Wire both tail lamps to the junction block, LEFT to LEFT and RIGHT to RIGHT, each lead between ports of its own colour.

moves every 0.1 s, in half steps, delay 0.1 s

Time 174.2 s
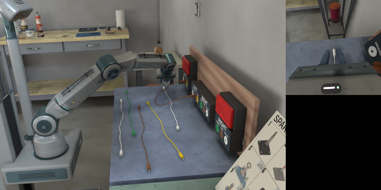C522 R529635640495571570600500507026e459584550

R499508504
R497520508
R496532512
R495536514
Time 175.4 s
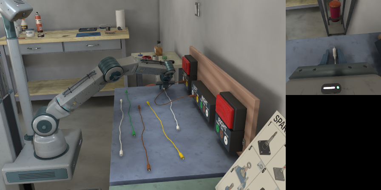C522 R529646643495571570600500507026e461587551

hold
hold
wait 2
R501488498500506500500
R504472498500512500500
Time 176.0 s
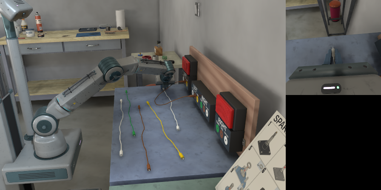C522 R529646643495571570600500507010e461587551

R506454499500522500500
R509446501500530500500
R510454500500534500500
R511470498500536500500
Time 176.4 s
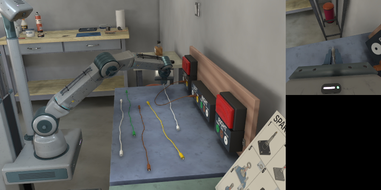C522 R530637643506571570600500491010e456580551

R511484498500538500500
R511490498500538500500
R512492496500536500500
R511494498498536499500
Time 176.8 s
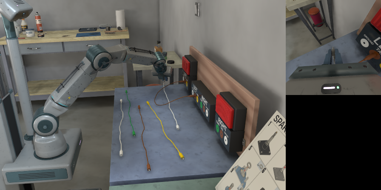C522 R532633643525571566593500464010e448572553

R509494497498538499500
R509494497500538500500
R511494495499538502500
R511494495499538502500
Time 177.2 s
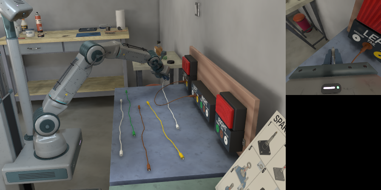C522 R535631642542571556580500440010e440568559

R511494495498538499500
R510494492498538499500
R509494494500538500500
R509494494500538500500
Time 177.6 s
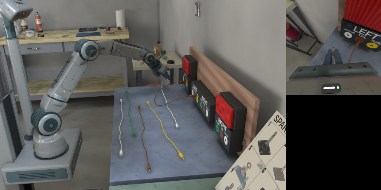C522 R537630641556571542560500420010e432567570

R509494494500538500500
R509494494500538500500
R515498493500536500500
R519504494500536500500
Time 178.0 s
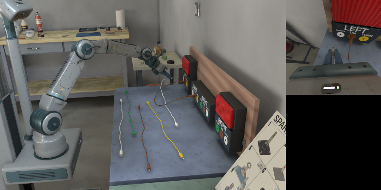C522 R539628639566571525535500406010e425570582

R529512496500534500500
R536514498500528500500
R531514497500518500500
R523508499500510500500
